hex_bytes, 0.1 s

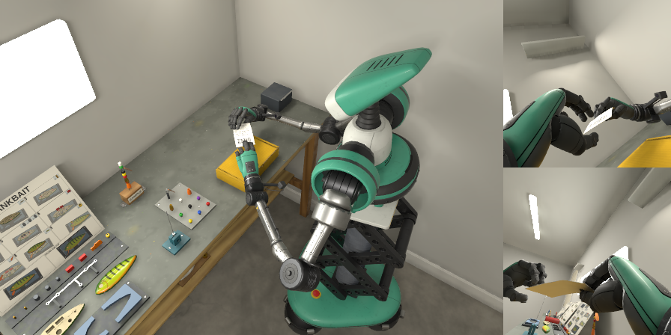R -94 1053 1206, -42 16 -89, -26 -96 -5, 0, tips 15 43 124, 21 55 126, 4 52 125, -12 49 122, -28 50 109. L -55 1063 1085, -21 36 91, 8 93 -35, 26, tips 15 -26 125, 24 -67 125, 6 -67 125, -10 -40 66, -22 -39 60. Base. Camera 1230, -3 73 68, 100 4 0

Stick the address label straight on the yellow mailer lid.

800800800800800800FFF8008008008008008008008008008008008008008008007F781983C8737E67FBB8D800800800800800800800800800800800800800800800800800800
